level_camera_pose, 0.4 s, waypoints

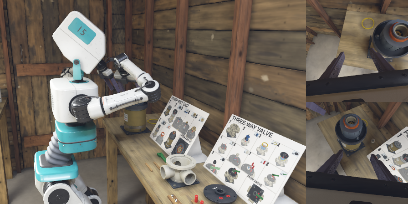R -117 361 1581, 17 82 55, 95 0 -30, 90. L -253 396 1841, 40 86 32, 63 0 -78, 82. Base. Camera 656, 1 25 97, 100 -2 0
R471590645517582555595500470090 L437599710540586532563500422082 B500500500

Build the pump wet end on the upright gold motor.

done
